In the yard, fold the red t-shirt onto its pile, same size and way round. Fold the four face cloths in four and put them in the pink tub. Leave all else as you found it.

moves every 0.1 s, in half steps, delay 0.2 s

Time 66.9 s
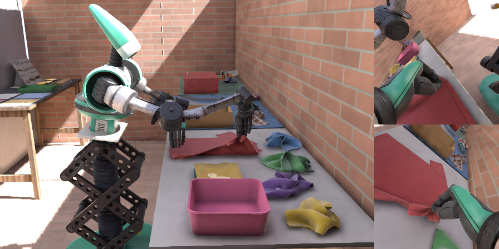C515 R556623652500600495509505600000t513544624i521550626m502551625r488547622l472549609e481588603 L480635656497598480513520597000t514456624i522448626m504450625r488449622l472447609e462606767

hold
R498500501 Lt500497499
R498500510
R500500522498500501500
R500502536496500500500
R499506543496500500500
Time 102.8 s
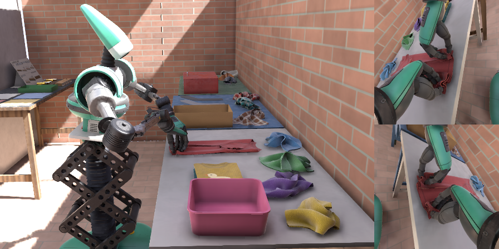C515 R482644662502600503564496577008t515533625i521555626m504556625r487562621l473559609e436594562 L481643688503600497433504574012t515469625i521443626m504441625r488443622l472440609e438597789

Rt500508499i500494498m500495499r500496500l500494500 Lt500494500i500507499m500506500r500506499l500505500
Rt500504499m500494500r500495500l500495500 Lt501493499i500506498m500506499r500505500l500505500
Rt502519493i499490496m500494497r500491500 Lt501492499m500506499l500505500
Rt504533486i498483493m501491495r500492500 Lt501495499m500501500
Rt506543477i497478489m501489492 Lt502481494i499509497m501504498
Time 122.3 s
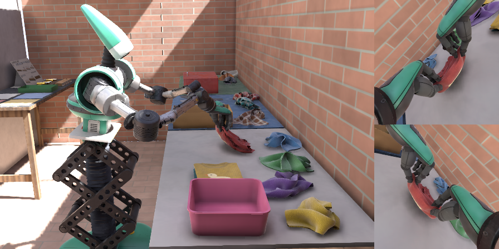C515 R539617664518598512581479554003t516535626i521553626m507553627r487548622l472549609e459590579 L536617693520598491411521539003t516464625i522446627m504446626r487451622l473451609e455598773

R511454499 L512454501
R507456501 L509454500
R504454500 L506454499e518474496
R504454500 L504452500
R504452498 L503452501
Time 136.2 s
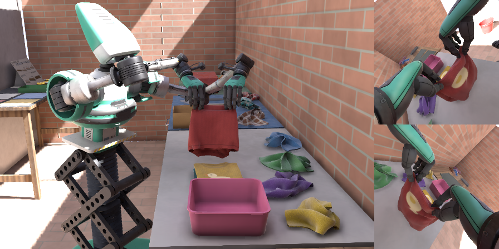C515 R511581619510598482548479415002t512535625i521551626m508555628r487549622l472549609e449539577 L540581619490598482546521586001t520463625i522445627m504448625r487452622l473451609e513584700

hold
hold
hold
hold
hold
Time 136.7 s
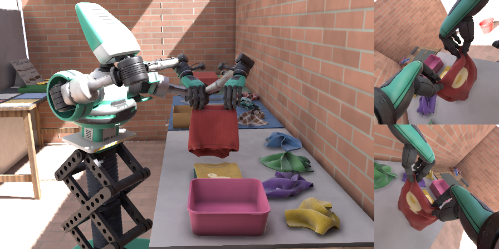C515 R511581619510598482548479415002t512535625i521551626m508555628r487549622l472549609e450539577 L540581619490598481546521586001t520463625i522445627m504448625r487452622l473451609e513584700

hold
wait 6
R499504494 L498506492
R499512485e495492489 L499512485
R499520476e489484483 L499520476
R497522470 L501522470
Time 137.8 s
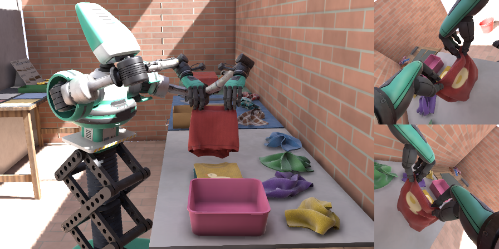C515 R511582618510598482548479415002t512535625i521551626m508555628r487549622l472549609e449539576 L540582618490598481545521586001t520463625i522445627m504448625r487452622l473451609e513584699

R498524468 L499526467
R499524465 L500524464
R500524464501500502500 L500526464501500497500
R500522462503500501500 L499524465
R498522463504500503500 L500522462503500496500
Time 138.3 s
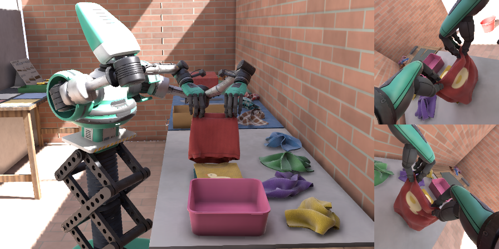C515 R511588610510598482548479415002t512535625i521551626m508555628r487549622l472549609e448538570 L540588610490598482546521587001t520463625i522445627m504448625r487452622l473451609e513587695

R498522463 L500522462504500498500
R500522464503500501500 L500522462504500498500
R500524462503500501500e486494476 L500522464
R498524463504500503500e482484477 L500524464503500496500
R499524465e487490482 L499524465
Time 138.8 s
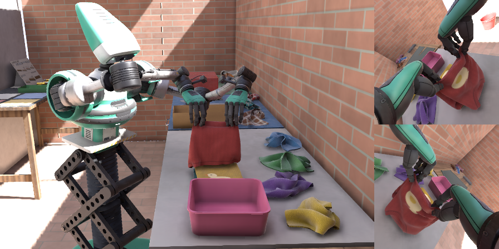C515 R511595601509598485548482414002t512535625i521551626m508555628r487549622l472549609e445541562 L540595601491598484546518587001t520463625i522445627m504448625r487453622l473451609e513588688

R499526467504500503500e490504478 L499528465504500498500
R499526465 L501526466
R499526465504500503500 L499526467503500496500
R499526465 L499526467503500496500
R499526467503500501500 L499528467503500496500
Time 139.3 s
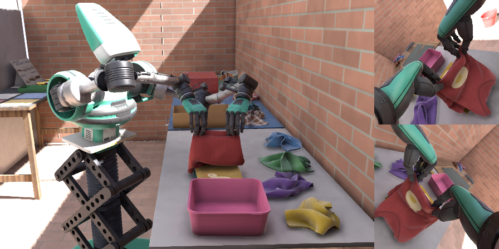C515 R511602591507599487548485414002t512535625i521551626m508554628r487549622l472549609e442541556 L540602592492599487546515587001t520463625i522445627m504448625r487453622l473451609e513589681

R499530467503500501500 L499528467504500498500
R500530469504500503500 L500528469
R500528469504500503500e491526478 L499530467503500496500
R499530470e489522477 L500530469
R499530470503500501500 L499528470503500496500
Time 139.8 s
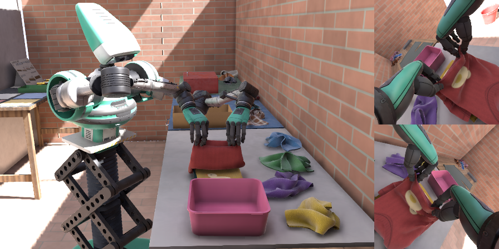C515 R511609583506599490549488413002t512535625i521551626m508554628r487549622l472549609e439544550 L540609583494599490547512588001t520463625i522445627m504448625r487453622l473451609e512589673

R499532470503500501500 L499530470504500498500
R500530469504500503500 L501530470
R499528471 L500530473504500498500
R499526476503500501500 L500526478
R498520483 L500518482
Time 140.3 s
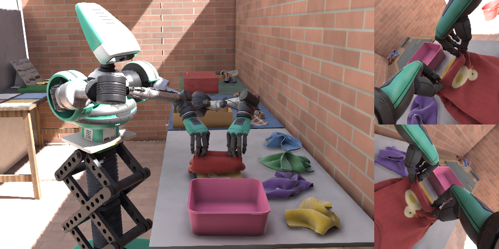C515 R511617575504600493549492413002t512535625i521551626m508554628r487549622l472549609e436549545 L540617575495600492547509588001t520463625i522445627m504448625r487453622l473451609e510589666

R498514487503500501500 L498512487501498497500
R499506494 L499506494
hold
hold
hold
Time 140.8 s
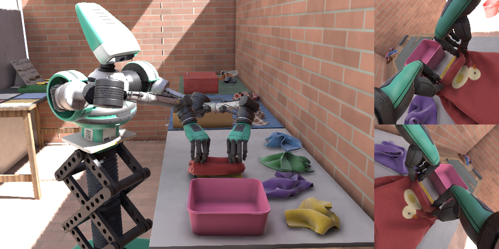C515 R511621572503600494549493413002t512535625i521551626m508554628r487549622l472549609e435552542 L540621572497600494546507588001t520463625i522445627m504448625r487453622l473451609e509589662

R500504496 L502504495
R499510489 L503510488
R499516480501500502500 L502516481502502499500
R499518476503500501500 L503518479504500498500
R498522474503500501500 L504520476503500496500
R498522474504500503500 L504522476503500496500
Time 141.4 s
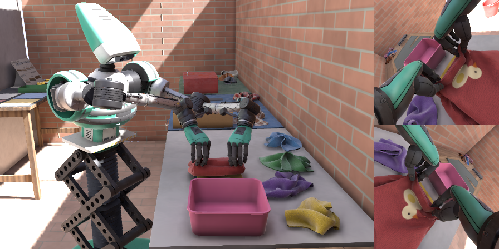C515 R511624569503600495549494413002t512535625i521551626m508554628r487549622l472549609e434553541 L540624569497600495547506588001t520463625i522445627m504448625r487453622l473451609e508589659

R498522474504500503500 L503522474503500496500
R499522476504500503500e491506491 L503522474504500498500
R500522478504500503500e492504493 L502520477504500498500
R498520479504500503500 L503516479503500496500
R498516483 L501514484503500496500
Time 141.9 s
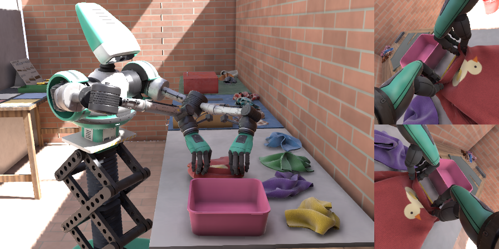C515 R511629563501600498549498413002t512535625i521551626m508554628r487549622l472549609e432556538 L541630563498600498547503588001t520463625i522445627m504448625r487453622l473451609e505585649

R498514487503500501500 L501512488503500496500
hold
R499506494 L502508495
hold
hold
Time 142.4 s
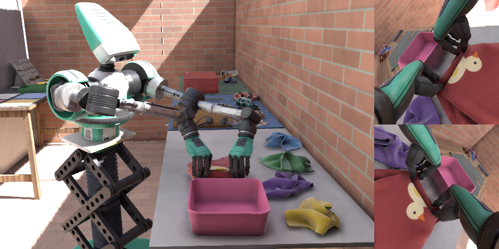C515 R511632560501600500549500413003t512535625i521551626m508555628r487549622l472549609e430557537 L541631560500600500547500588002t520462625i522445627m504447626r487453622l473451609e502581643

Rt508542479i497477489 Lt500462480
R499506494501500502500t506530487i498487494m497491494r500504500l499506501 L503508496t498474488i498516493m500504497r500494501l499495501
Rt504505497i499505499m497505498r500511500l499516501 L502508495t496497497i499498498m500491499r500487501l498483501
Rt503487499i500517500m498513499r500519500l500523500 L502506495502500499500t495515500i500485499m500486499r499478500l498478500
R499504494501500502500t503484500i501518499m498516498r501516500l501517500 L502506495t495518500i500484499m500487499r500484500l501481499
Rt502483499i501517498m498514498r501508499l501508499 L500504496502500499500t495519500i500485498m500487500r501492499
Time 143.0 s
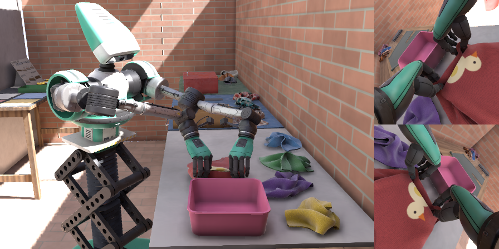C515 R511632559500600501549501413006t513536624i520556626m505559627r487557622l471559610e430557537 L541632559500600500547500588006t519462624i521441626m504441625r487444623l471441611e502580642

R501500497501500502500t501487500i500507499m499506499r500506499l501504499 L501502497t495515500i500495499m500493500r501495499l501495499
R500500500501500502500t500490500i500501500m500501500 L503502501502500499500t496512500
R500498500 L502500499t496509501i500502501l500499500
R501498497r500501500 L499500498502500499500m500501500
R500498496503500501500t499498500 Lt498502500
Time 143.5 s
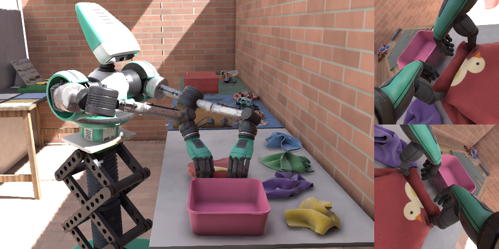C515 R511632558499600502549502413039t516518624i521573625m504573625r487572621l472574609e430557537 L541632558501600502547498588041t514483623i521427625m504427625r488429621l472426609e500578639

L499500498t499499501
Rt499501500 Lt500497501
R500500500t498502501 L499498498t501496501
Rt498502501 Lt501495500
Rt498502501 Lt501495500
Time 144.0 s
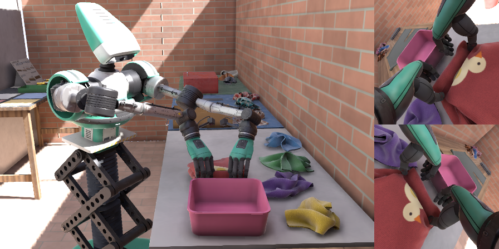C515 R511632558498600503549504413040t516517624i521572625m504572625r487572621l472574609e429557536 L541632558501600503547497588041t513484625i521428626m504428625r488428621l472425609e499577638

Rt499503500 Lt501496499
L500500500502500499500t502496499
Rt499503500
hold
Lt501498500
R500498500t500502500
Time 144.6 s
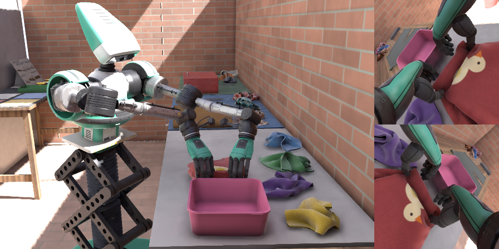C515 R511632558498600503549504413037t515521625i521572625m504572625r487572621l472574609e429558536 L541632558502600503547496588035t515478624i521428626m504428625r488428621l472425609e499576637

R500484500 L500484500
R498464501500498500500 L501464502
R496448502500496500500t500501499 L501448506498498501500t500501500
R495442504500492500500t500499499e486468494 L501442511500496500500
R491448504500486500500t500499500 L502446521500492500500t499502500
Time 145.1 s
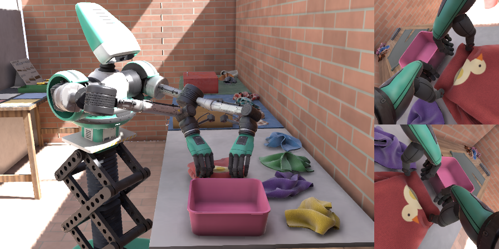C515 R511627558498600503550504413034t515523625i521572625m504572625r487572621l472574609e429556536 L541627558502600503547496588033t516477624i521428626m504428625r488428621l472425609e500576638

R486458503500482500500 L501452535498488501500
R478466504497476499500 L503460552498482501500e538530584
R471468505497468499500 L503464565498480501500
R466472503497464499500 L501468580499476503500
R462476503499462498500 L500472587497474504500
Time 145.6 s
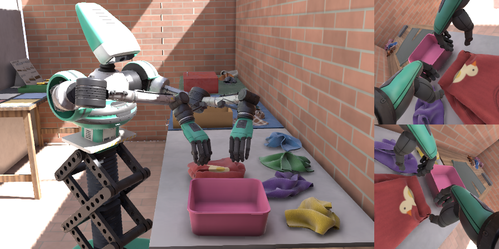C515 R507616559498600502563502422035t515522625i521572625m504572625r487572621l472574609e423550533 L542615567502600502537497593035t515478624i521428626m504428625r488428621l472425609e508582653

R462480503499460498500 L500474591496474502500
R462484503499460498500 L501480593498476501500
R464490504499464498500e443496479 L502486590499478503500
R468494507500468500500 L500492587499480503500
R472498507500470500500 L500496582501482502500
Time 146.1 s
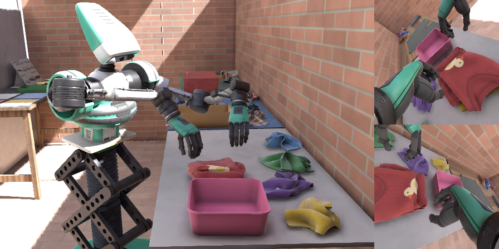C515 R498610560500600500586500449035t515522625i521572625m504572625r487572621l472574609e408548525 L542608590501600500515500599035t515478624i521428626m504428625r488428621l472425609e513589680

R476498510500472500500 L501498580501486502500
R476500510500474500500 L500498578501486502500e486490580
R477500511501476502500 L498498579501486502500
R477500516501476502500 L498500579500486500500
R477498518502476499500 L498500579500488500500
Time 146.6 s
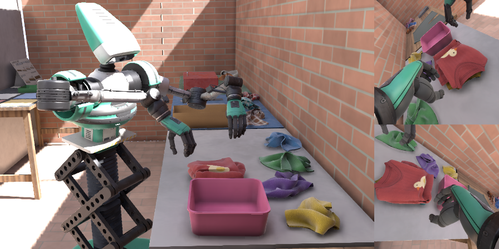C515 R491610562500600499596500472035t515522625i521572625m504572625r487572621l472574609e397549522 L542607611500600500500500600035t515478624i521428626m504428625r488428621l472425609e510590703

R478500519502476499500 L496500580501488502500
R478500519500478500500 L496498580501490502500
R480500523500478500500 L496500580501490502500
R480498523500480500500 L495500580500490500500
R482500522500482500500e488494499 L494498574500492500500
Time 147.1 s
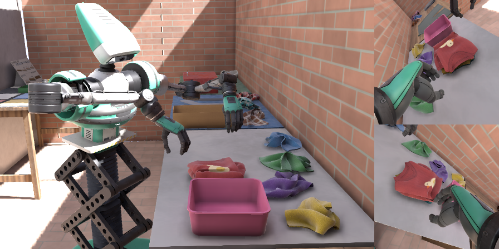C515 R485610567500600500600500493035t515522625i521572625m504572625r487572621l472574609e391551521 L541607632500600499489501599035t515478624i521428626m504428625r488428621l472425609e502583724

R485500520501484502500 L494498565502494499500
R490500516501488502500 L497498553501496502500
R493500512500492500500 L498498541501496502500
R495500507 L498500523
R497498504500498500500
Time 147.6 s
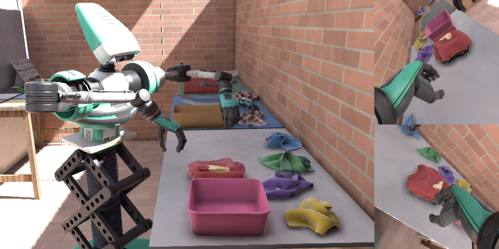C515 R481610572500600500600500507035t515522625i521572625m504572625r487572621l472574609e389550520 L540607648500600500483500599035t515478624i521428626m504428625r488428621l472425609e491562740

L501500502
hold
Lt500502500i500498499m500498500r500498500l500498500
L499500498502494499500t500507500i500493499m500492500r500492500l500493500
L501500497504486500500t500513500i500487500m500487500r500487500l500487500
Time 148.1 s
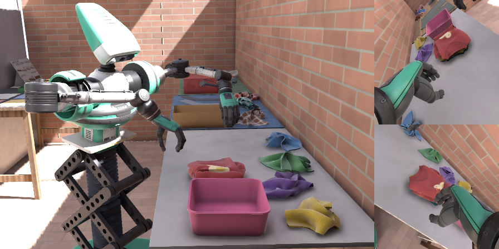C515 R481610573500600500600500509035t515522625i521572625m504572625r487572621l472574609e388550520 L540607651500600500482500598035t515478624i521428626m504428625r488428621l472425609e488557742

L504500494505476502500t500516500i500484500m500484500r500485500l500485499
L505500491508472503500t500518500i500483500m500483500r500483500l500485496
L505502487508468503500t500517500i500483500m500483500r500486500l500487495
L505502482508466503500t500516498i500485499m500484500r500483500l500489495
L507502477509466505500i500491499m500489500l500492496
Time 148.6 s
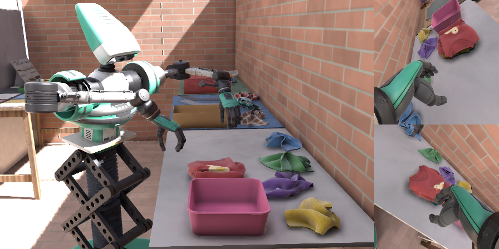C515 R481610573500600500600500509035t515522625i521572625m504572625r487572621l472574609e389550520 L540608649498600505465495594077t515499624i521407625m504407625r488407622l472406607e489559741

L507502472509466505500i500496499
L507504470509466505500
L506504466509466505500
L505504464509468505500
L504504462509468505500
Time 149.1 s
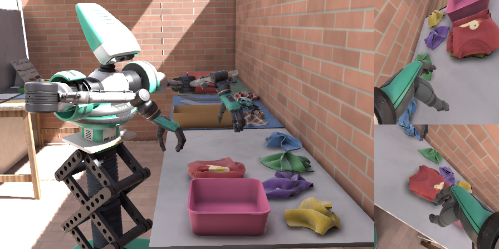C515 R481610573500600500600500509035t515522625i521572625m504572625r487572621l472574609e389550520 L542609643491599510439487578096t515511622i521394624m504394625r488393622l472396602e496577733

L505506460507468505500
L506506457505468506500
L506506457506470508500
L506508457506470508500
L505510451505470506500
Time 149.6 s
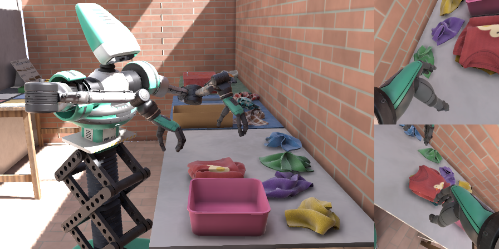C515 R481610573500600500600500509035t515522625i521572625m504572625r487572621l472574609e389550520 L543610633482598512420478556096t515512622i521394624m504394625r488393622l472396602e505588717

L504514445505470506500
L504518436504470509500
L505522428504472509500
L506526421503472507500
L504528418502472508500
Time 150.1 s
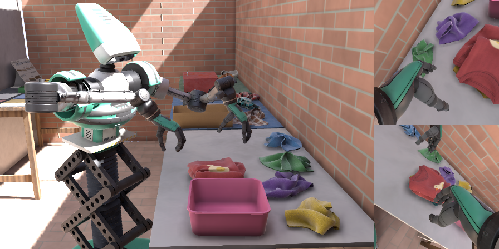C515 R481610573500600500600500509035t515522625i521572625m504572625r487572621l472574609e389550520 L544613618471595510410469531096t515512622i521394624m504394625r488393622l472396602e510592698

L504528420502474508500
L504526425501478506500
L502522439500482504500
L502516454499486503500
L501508475498492501500
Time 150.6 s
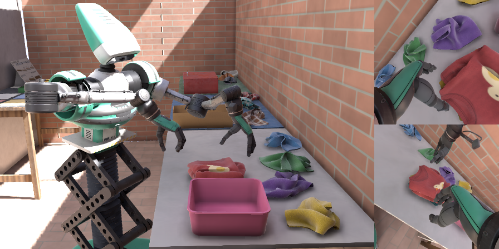C515 R481610573500600500600500509035t515522625i521572625m504572625r487572621l472574609e389550520 L545620598462592504408462509096t515512622i521394624m504394625r488393622l472396602e511593675

L500502491
hold
hold
L499510498e501496502
L500520496
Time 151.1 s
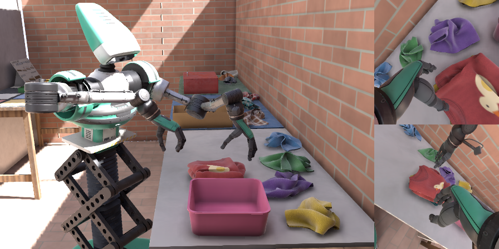C515 R481610573500600500600500509035t515522625i521572625m504572625r487572621l472574609e389550520 L545622593461592502408461505096t515512622i521394624m504394625r488393622l472396602e510593669

R500500500 L499528494
L497532495
L497528495
L497524495
L496516495
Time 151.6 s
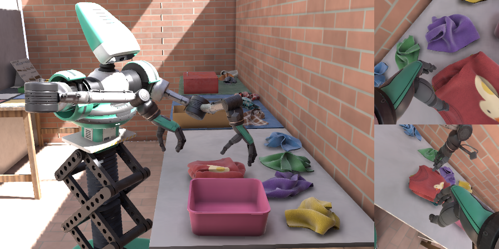C515 R481610573500600500600500509035t515522625i521572625m504572625r487572621l472574609e389550520 L545628592461592502408461505096t515512622i521394624m504394625r488393622l472396602e509594669

L492510497
L485502501
L479496502
L473492500
L470490499
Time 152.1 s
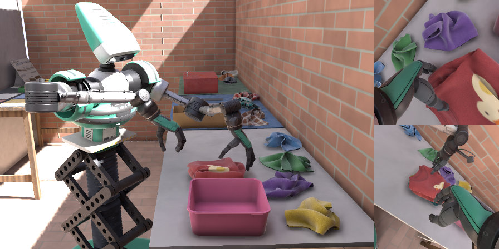C515 R481610573500600500600500509035t515522625i521572625m504572625r487572621l472574609e389550520 L543631591461592502408461505096t515512622i521394624m504394625r488393622l472396602e508596669

L471490501
L472488502
L471490501
L470490499
L475490499
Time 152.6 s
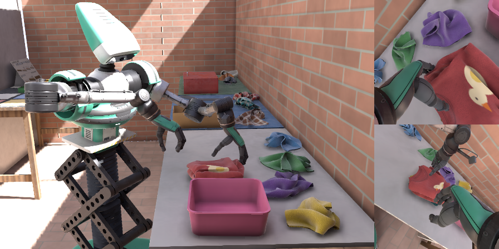C515 R481610573500600500600500509035t515522625i521572625m504572625r487572621l472574609e389550520 L536629591461592502408461505096t515512622i521394624m504393625r488393622l472396602e507598671

L480490501500500500500
L484486503501498497500
L487480506501498493500
L492476506500498491500e509488509
L492476506500498491500e512482512
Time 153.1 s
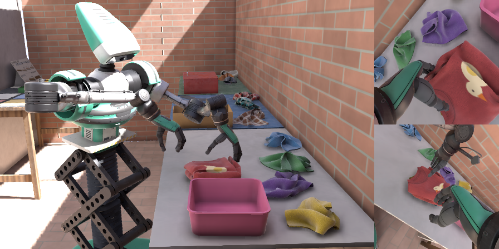C515 R481610573500600500600500509035t515522625i521572625m504572625r487572621l472574609e389550520 L530626591463593501407463504096t515512622i521394624m504393625r488393622l472396602e507599671

L496478506499500494500e512482510
L498482505500500496500e510486506
Le506490504
hold
hold
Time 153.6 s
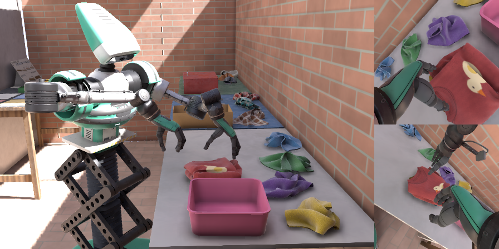C515 R481610573500600500600500509035t515522625i521572625m504572625r487572621l472574609e389550520 L529621593469595501405469503096t515512622i521394624m504393625r488393622l472396602e509595674

hold
hold
L491500504499494494500e504494509
L481500511499488489500e508488516
L474502515499482485500e509484518
L470506517501480484500e509484514
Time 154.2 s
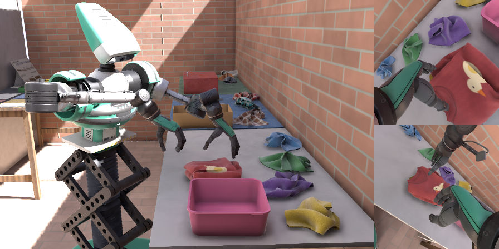C515 R481610573500600500600500509035t515522625i521572625m504572625r487572621l472574609e389550520 L528621593471596500404471501096t515512622i521394624m504393625r488393622l472396602e510594674

L469510518503480483500e507486510
L470514517503482483500e506486504
L476516514504486485500e505490502
L477518513503490488500e503494501
L480520510504496489500e503490501
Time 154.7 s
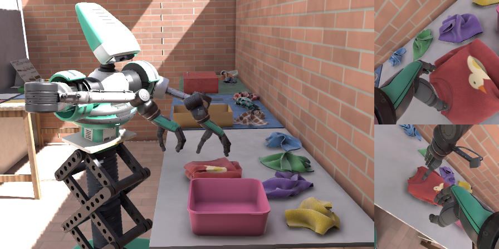C515 R481610573500600500600500509035t515522625i521572625m504572625r487572621l472574609e389550520 L521624597486599497402486484096t515512622i521394624m504393625r488393622l472396602e512591678

L484524508504498489500e505486502
L487526506502500490500e505488502
L491526504501500493500e503494501
L495520503e503494501
L496516502501500497500e502494499
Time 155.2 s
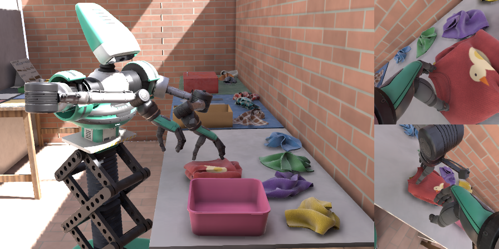C515 R481610573500600500600500509035t515522625i521572625m504572625r487572621l472574609e389550520 L517630600496600499402496481096t515512622i521394624m504393625r488393622l472396602e513588678

L498510501e502496499
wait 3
Lm500501501
L501502502
L504502503501502502500
L506502504m500502500
